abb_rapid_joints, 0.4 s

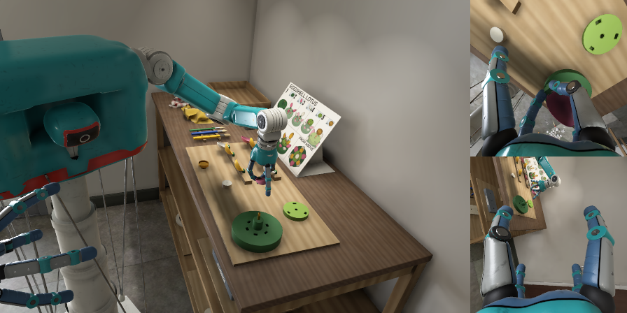R joints 79 70 -82 87 -3 60 154, 490 -176 429, -6 97 -24, 92 15 37, 126, tips 0 -73 123, 72 0 123, 0 72 123, -72 0 123. L joints 4 53 3 113 -123 115 80, 315 476 163, -11 4 -99, 47 88 -1, 9, tips 0 10 123, 79 0 121, 0 -12 122, -79 0 121. Torso joints 602. Base. Camera 863 -262 769, -58 64 -51, 71 70 8
T_ROB_R: MoveAbsJ [78.9,70.2,-81.5,87.2,-2.7,60.0,153.8], vmax, fine, tool0;
T_ROB_R: g_MoveTo 126.1;
T_ROB_R: Set_thumb [0.0,-72.6,123.2];
T_ROB_R: Set_index [72.4,0.0,123.3];
T_ROB_R: Set_middle [0.0,72.4,123.3];
T_ROB_R: Set_ring [-72.4,0.0,123.3];
T_ROB_L: MoveAbsJ [3.5,53.3,3.0,113.1,-122.9,115.4,80.2], vmax, fine, tool0;
T_ROB_L: g_MoveTo 8.7;
T_ROB_L: Set_thumb [0.0,9.8,122.8];
T_ROB_L: Set_index [78.6,0.0,120.9];
T_ROB_L: Set_middle [0.0,-12.3,122.3];
T_ROB_L: Set_ring [-78.6,0.0,120.9];
Set_torso [602.1];
Set_base [0.0,0.0,0.0];

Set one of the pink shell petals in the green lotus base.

T_ROB_R: MoveAbsJ [79.0,70.2,-81.5,87.3,-2.7,60.0,153.9], vmax, fine, tool0;
T_ROB_L: MoveAbsJ [24.5,51.5,-17.2,97.3,-118.7,107.3,118.1], vmax, fine, tool0;
T_ROB_L: g_MoveTo 0.0;
T_ROB_L: Set_thumb [0.0,-10.1,109.4];
T_ROB_L: Set_index [78.3,0.0,121.1];
T_ROB_L: Set_middle [0.0,13.1,104.0];
T_ROB_L: Set_ring [-78.3,0.0,121.1];
Set_base [0.2,0.0,0.0];
